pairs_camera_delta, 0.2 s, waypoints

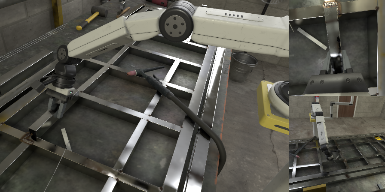R -282 52 711, -32 92 22, -92 -36 16, 25. Camera 1318, 13 -77 -62

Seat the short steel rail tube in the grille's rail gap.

position x=-1 y=+12 z=+10 rotation rx=-0.5 ry=+0.0 rz=-0.1 grip=-25
